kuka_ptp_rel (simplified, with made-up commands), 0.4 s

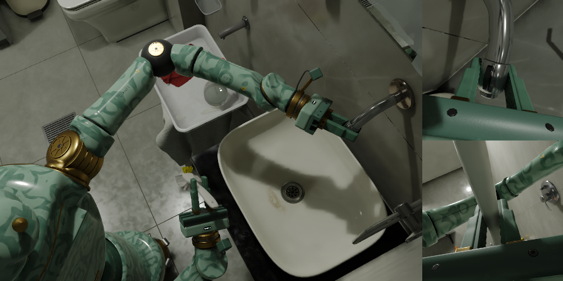R joints 53 -20 -57 62 -47 64 -102, 385 287 283, -32 75 58, 79 55 -27, 16. L joints -56 104 64 85 34 8 92, 693 482 352, 97 -23 -2, -18 -80 57, 30. Torso joints 227. Camera 581 25 1206, -20 37 -91, 94 32 -8

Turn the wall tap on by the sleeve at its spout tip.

R: PTP_REL {A1 0.09, A2 -0.13, A3 0.02, A4 -0.33, A5 0.01, A6 0.18, A7 -0.13}
R: GRIP(0.0)
L: PTP_REL {A1 1.89, A2 0.01, A3 0.48, A4 4.03, A5 2.42, A6 -13.95, A7 2.45}
L: GRIP(0.4)
